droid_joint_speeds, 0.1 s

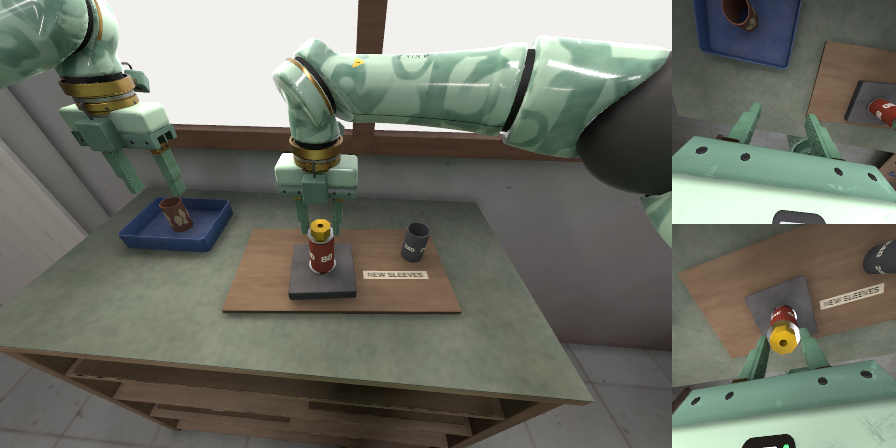R joints 128 -3 -101 71 -98 103 -144, 535 66 140, 0 0 -100, 4 -100 0, 43. L joints 126 57 -87 95 156 -139 94, 533 331 204, 0 0 -100, 0 -100 0, 62. Torso joints 175. Base. Head 6 41. Camera 228 9 414, 75 8 -66, 10 -99 0

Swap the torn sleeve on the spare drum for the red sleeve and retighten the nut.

[0.00, 0.00, -0.01, -0.03, 0.01, 0.01, -0.04, 0.98, 0.00, -0.01, 0.00, -0.01, 0.00, 0.00, 0.00, 0.44, 0.000, 0.000, 0.000, 0.00, 0.00, 0.00]
